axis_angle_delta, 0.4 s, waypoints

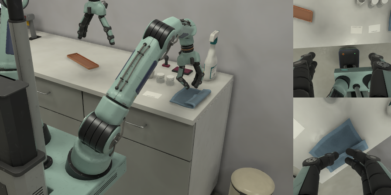R 698 -295 74, 7 -16 -98, 76 -63 16, 18, tips 0 -21 177, 15 20 178, -15 19 178. L 513 140 285, 0 0 -100, 0 -100 0, 152, tips 0 92 177, 15 -91 178, -15 -91 178. Camera -685 -843 766, 77 44 -46, 51 -86 2

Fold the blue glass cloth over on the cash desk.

right position: 0.1 -0.2 0.3; rotation: 0.16 0.17 0.97 32.7; gripper: 2.4; thumb: 0.0 -0.4 0.0; index: 0.0 0.4 0.0; middle: 0.0 0.5 0.0
left position: 0.0 0.0 0.0; rotation: 1.00 0.06 -0.08 0.1
